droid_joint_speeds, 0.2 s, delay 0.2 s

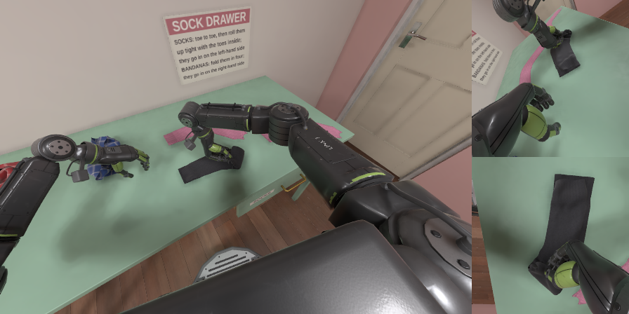R joints 79 8 -92 64 77 -104 -12, 474 -116 222, -32 -80 -50, 19 47 -86, 0, tips 15 45 122, 18 59 126, 3 55 125, -12 50 122, -28 52 110. L joints 44 46 -37 91 83 -75 -41, 507 225 232, 1 0 -100, -39 92 -1, 38, tips 15 -20 124, 21 -73 125, 4 -73 126, -12 -73 122, -28 -76 109. Torso joints 400. Base. Head -18 52. Camera 95 -21 724, 58 -19 -79, -31 -95 0

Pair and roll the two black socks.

[0.02, 0.00, -0.01, 0.07, -0.02, -0.01, -0.09, 1.00, -0.014, -0.125, 0.058, 0.005, 0.074, 0.030, 0.000, 0.043, 0.015, 0.000, 0.029, 0.000, 0.002, 0.028, 0.000, 0.00, 0.00, 0.00, 0.00, 0.00, 0.00, 0.00, 0.60, 0.000, 0.000, 0.000, 0.000, 0.000, 0.000, 0.000, 0.000, 0.000, 0.000, 0.000, 0.000, 0.000, 0.000, 0.000, 0.000, 0.000, 0.000, 0.00, 0.00, 0.00]
